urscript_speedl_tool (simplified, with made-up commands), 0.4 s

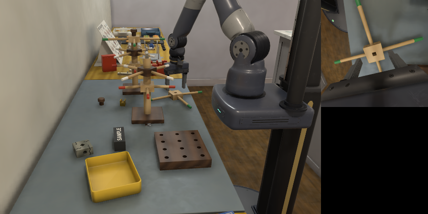R 78 467 1298, 0 100 0, -91 0 -41, 77. Base. Camera 1323, 0 40 91, 100 -1 0

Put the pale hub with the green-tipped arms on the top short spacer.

speedl(in_tool([0.005, 0.000, 0.031, 0.00, 0.00, 0.00]), a=5)
rq_move(77)
set_base([0.000, 0.000, 0.000])
